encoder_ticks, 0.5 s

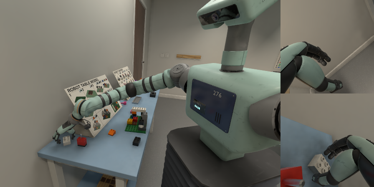R joints 56 46 -51 73 57 -63 39, 646 -281 24, 6 -25 -97, 97 26 0, 46, tips 13 10 104, 18 68 105, 3 69 105. L joints 36 101 -45 117 98 -39 18, 443 373 134, 0 0 -100, -91 42 0, 46, tips 13 -10 104, 17 -68 105, 3 -68 105. Torso joints 256. Base. Camera 450 337 483, -27 -90 -33, -96 27 5
2684,2576,1472,2876,2695,1329,2487,46,13,10,104,18,68,105,3,69,105,2460,3199,1533,3378,3163,1610,2257,46,13,-10,104,17,-68,105,3,-68,105,256,0,0,2048

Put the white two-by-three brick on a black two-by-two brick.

2680,2573,1471,2874,2687,1335,2488,36,13,15,104,18,63,105,3,64,105,2459,3199,1533,3378,3164,1610,2256,46,13,-10,104,17,-68,105,3,-68,105,256,0,0,2048
